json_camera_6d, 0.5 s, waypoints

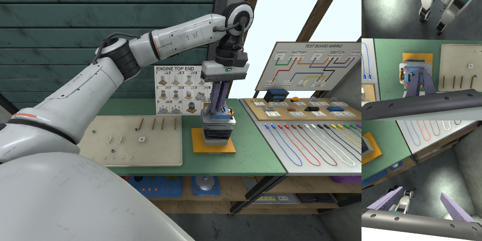R 438 137 157, 0 74 67, 83 38 -42, 128. L 132 -46 460, 0 75 67, -99 12 -12, 12. Base. Head 34 42. Camera 505, 0 -74 -67
{"right": {"position": [0.438, 0.137, 0.157], "rotation": [0.560, -0.553, 0.617, 0.828, 0.375, -0.416], "gripper": 0.128}, "left": {"position": [0.132, -0.046, 0.460], "rotation": [0.169, 0.656, -0.735, -0.986, 0.116, -0.124], "gripper": 0.012}, "base": [0.000, 0.000, 0.000], "head": [0.593, 0.731]}

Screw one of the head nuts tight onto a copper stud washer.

{"right": {"position": [0.438, 0.137, 0.157], "rotation": [0.560, -0.553, 0.617, 0.828, 0.375, -0.416], "gripper": 0.128}, "left": {"position": [0.132, -0.046, 0.461], "rotation": [-0.774, 0.421, -0.473, -0.634, -0.513, 0.579], "gripper": 0.000}, "base": [0.000, 0.000, 0.000], "head": [0.593, 0.731]}
